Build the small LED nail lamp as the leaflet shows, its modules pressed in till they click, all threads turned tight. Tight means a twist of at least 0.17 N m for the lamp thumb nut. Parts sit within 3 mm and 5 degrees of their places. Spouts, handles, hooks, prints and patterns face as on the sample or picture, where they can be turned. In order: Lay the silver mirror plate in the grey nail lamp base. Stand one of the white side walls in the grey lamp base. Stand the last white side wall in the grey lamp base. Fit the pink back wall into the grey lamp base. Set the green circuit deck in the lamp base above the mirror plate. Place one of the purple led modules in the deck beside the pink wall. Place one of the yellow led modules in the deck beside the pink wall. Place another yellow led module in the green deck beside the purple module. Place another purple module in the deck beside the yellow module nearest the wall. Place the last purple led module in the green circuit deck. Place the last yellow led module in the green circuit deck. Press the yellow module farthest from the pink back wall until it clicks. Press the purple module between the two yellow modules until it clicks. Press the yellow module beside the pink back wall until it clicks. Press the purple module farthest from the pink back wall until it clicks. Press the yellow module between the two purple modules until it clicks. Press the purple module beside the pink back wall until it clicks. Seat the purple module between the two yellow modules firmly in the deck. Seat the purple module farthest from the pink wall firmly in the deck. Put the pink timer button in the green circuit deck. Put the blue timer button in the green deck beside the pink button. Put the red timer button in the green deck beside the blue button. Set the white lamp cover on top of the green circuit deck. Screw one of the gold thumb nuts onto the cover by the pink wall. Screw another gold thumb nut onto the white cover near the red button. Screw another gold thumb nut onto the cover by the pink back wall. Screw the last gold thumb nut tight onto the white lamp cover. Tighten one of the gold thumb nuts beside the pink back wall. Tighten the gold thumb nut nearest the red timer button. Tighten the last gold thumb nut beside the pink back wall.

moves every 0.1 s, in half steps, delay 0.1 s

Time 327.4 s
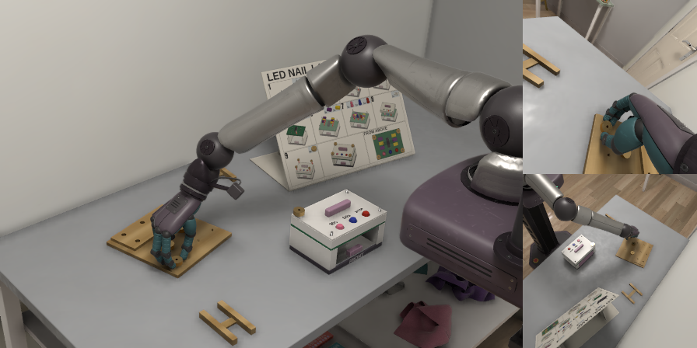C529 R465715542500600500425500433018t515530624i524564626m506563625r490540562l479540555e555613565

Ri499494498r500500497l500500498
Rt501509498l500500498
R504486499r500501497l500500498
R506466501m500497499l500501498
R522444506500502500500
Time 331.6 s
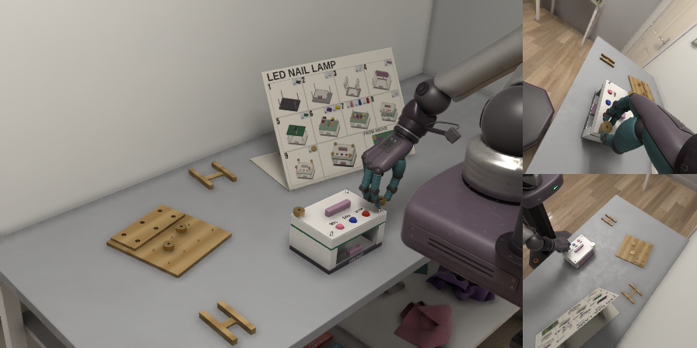C529 R572691570500600500413500450018t515530624i524563625m507563625r490543556l478542550e653581559

R500506498499530496500
R500506498499524496500
R499506496500506498500
R500506498500490500500
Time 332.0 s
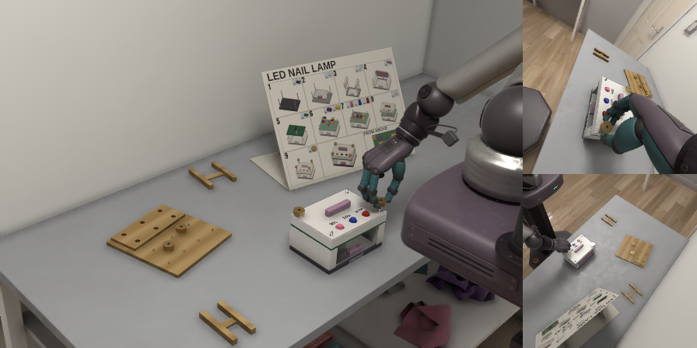C529 R572692570502600499407501463018t515530624i524563625m507563625r490543556l478542550e653579558

R500506498500478500500
R500506498500474500500
R500504498500478500500
hold
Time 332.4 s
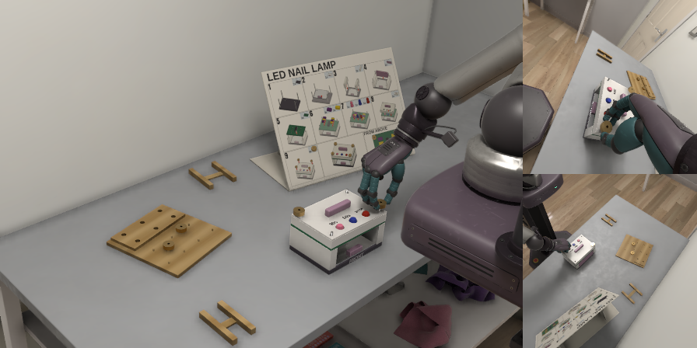C529 R572693569502600499410501455018t515530624i524563625m507563625r490543556l478542550e652580559

hold
hold
hold
R500502498
R500506498498500498500
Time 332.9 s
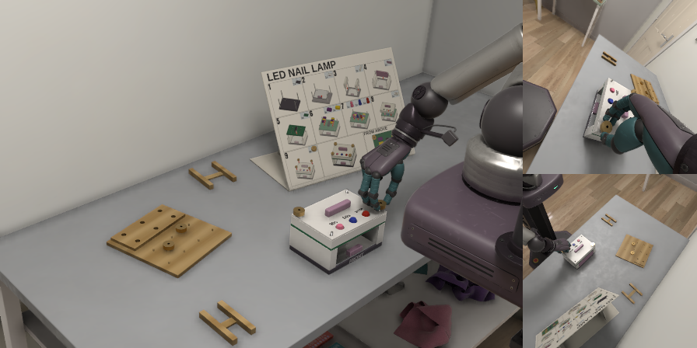C529 R571694570502600499413501450018t515530624i524563625m507563625r490543556l478542550e651581560

Ri498492498m500497500
hold
hold
hold
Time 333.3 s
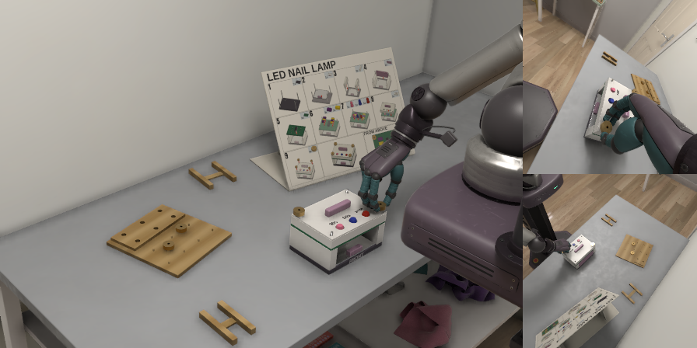C529 R571694570502600498413501450018t515530624i524563625m507563625r490543556l478542550e650582561

R502498498503500504500t502513496i499491497m499496498
R501498496505508505500
R501498496505546505500
R501498496502592502500
R499498496502626502500
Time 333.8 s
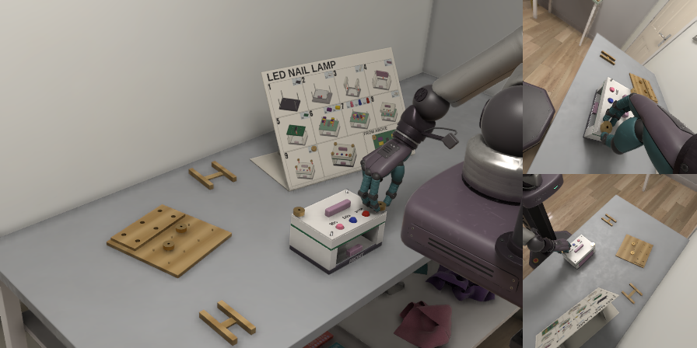C529 R571694569501600500410500456017t514530624i524562625m506562625r490543556l478542550e653582559

R499498496500642502500
R497498496500648502500
R498496498500650502500t505514496i498494498e428462527
R500498498500652500500e420492547
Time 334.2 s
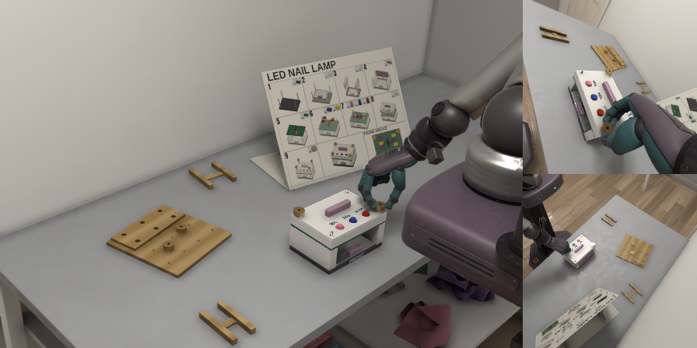C529 R571694569500600500404500527017t513529624i524561625m506562625r490543556l478542550e651572556

R502498498502652498500i499496499m500499500
R504500497501650496500t506516496e410554571
R504498497499650496500t506517496
R503500495499650496500e410590567
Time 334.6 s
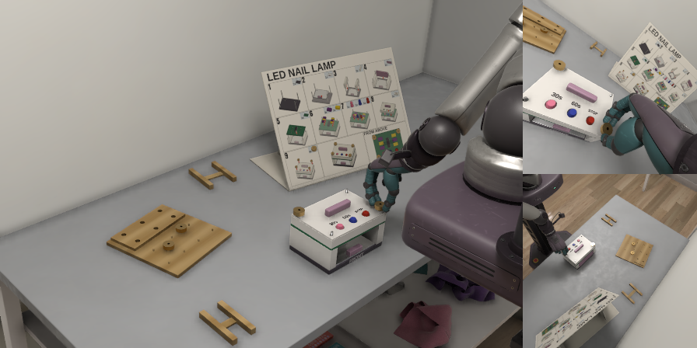C529 R571694570498600500456499590018t513528624i523560625m506561625r490543556l478542550e638574564

R501498496499650496500t505516496i499495498m500498499
R499500496499650496500i499494498e424598550
R499498496500650498500t504515496
R499498496500650498500e458590527
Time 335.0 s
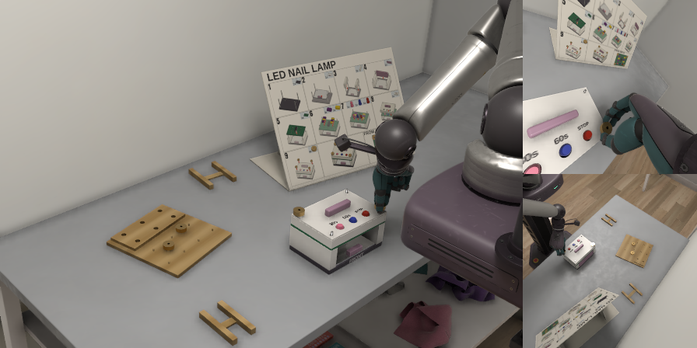C529 R572694570499600500536500593017t514529624i524561625m506562625r490543556l478542550e625587574

R499498496500642498500t503511497i499495498e463552518
R499496496500604498500t501504500i500498500m500499500
R499492496500554498500t500499500i500501500m500501500
R499492496500480500500t500497500i500503500m500503500
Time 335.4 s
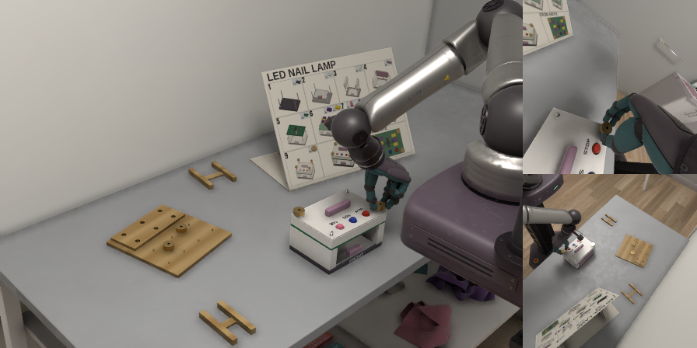C529 R572694569500600501591500542018t514529625i524562625m506562625r490543556l478542550e619598577

R500494498498418500500t500496500i500504500m500504500
R500496498498376500500
R500498498500358500500t500499500m500503500r500499502l500499501e530426478
R499498496500352500500t501500500i500502500r500498504l500499503
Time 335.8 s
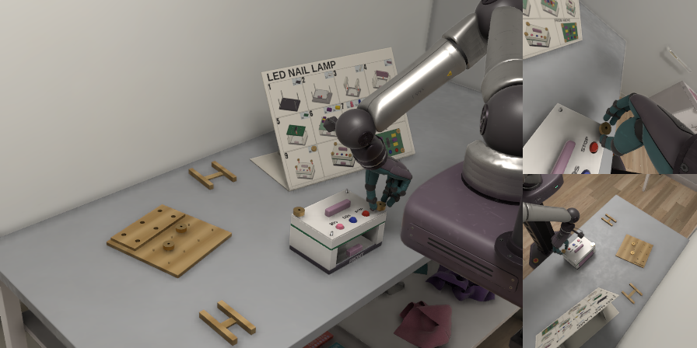C529 R572694570500600500576500565026t514525625i524565625m506566625r490543556l478542550e619592577

R499498496500350500500r500496505l501498506e565418458
R499498496500350500500t501501500r500498506l501499504
R501496496500348500500r500500504e589418433
R501496494500348500500r500501503l500500502
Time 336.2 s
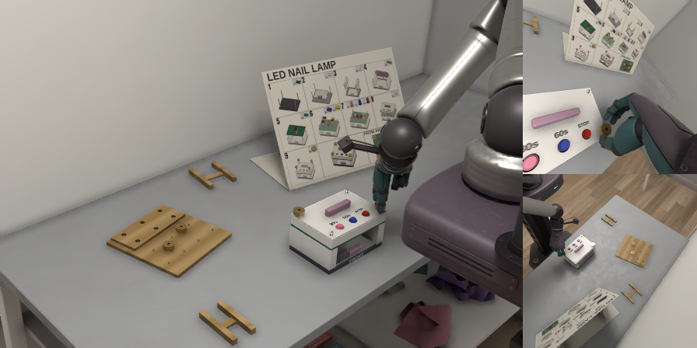C529 R571694570500600500515500599027t515525625i524567625m506567625r490540560l478540555e627579571

R503498493502348500500r500500502
R505498493500348500500r500500502
R507500494500348500500r500500502l500500502
R510502498500348500500t499501499
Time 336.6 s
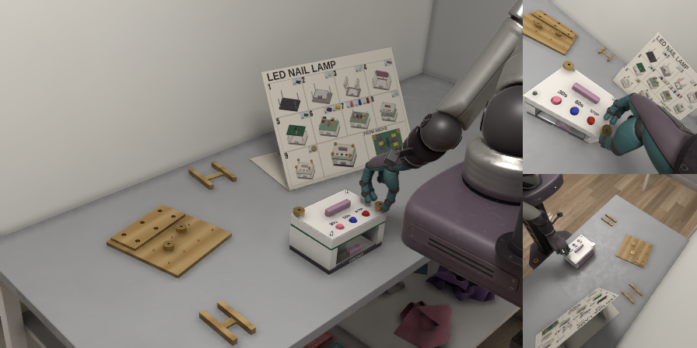C529 R570693569500600500429500570027t516525625i524567625m506567625r490540564l478540557e640568560

R513502502502350498500e592574479
R513502505502350500500l501499501e564588501
R509500506500358500500t499500500i500495500m501496500e525584523
R505502505498396500500
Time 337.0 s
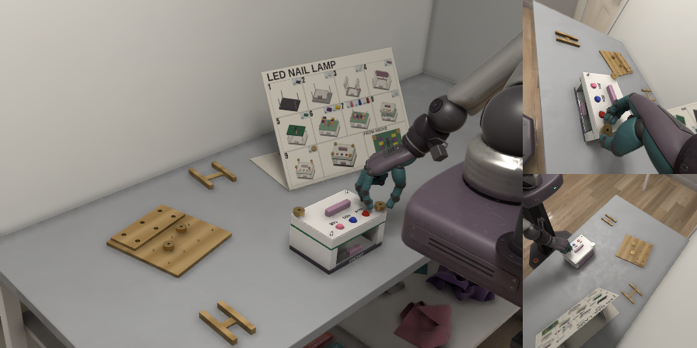C529 R571694569501600501400501494026t515526624i524567625m506567625r490541566l478540559e654576556

R501504504i500495500m500496500
Rt500502500i499500500m499500500
R500502500500500500500t501506499i499498499m500498499r500500499l500500499
R500502498500544500500t501511497i499496498m500496498r500500497l500500497
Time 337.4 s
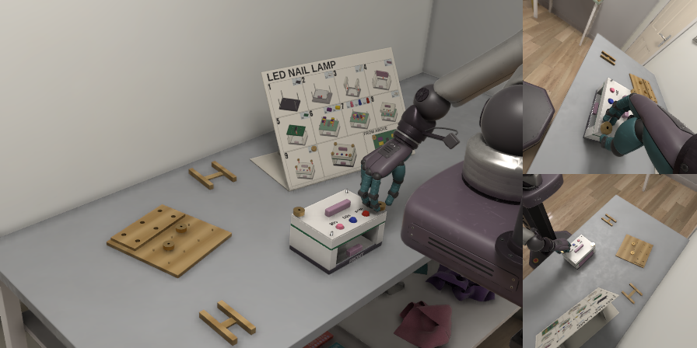C529 R572694569500600500413500451023t515526624i524563626m506564625r490540566l479539559e654584559

R499500496500590502500t501512497i499494498m500495498
R499500496500626502500r500500497
R497498496500644502500t502511498i499495499m500495499r500500497l501501498
R498498498500650502500l501501498
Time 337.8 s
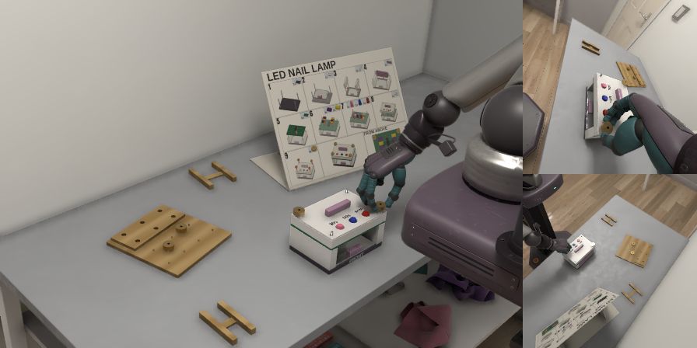C529 R571695569500600500401500486018t514530623i523562624m506563624r490540563l479539557e655579556

R498498498500652500500t503512497r500500497l501501498e406448531
R502498500500652500500r500500497l500500498
R504498499502650498500i500498500l500500498
R504500499501650496500t504515496r500501497l500500498e402544569
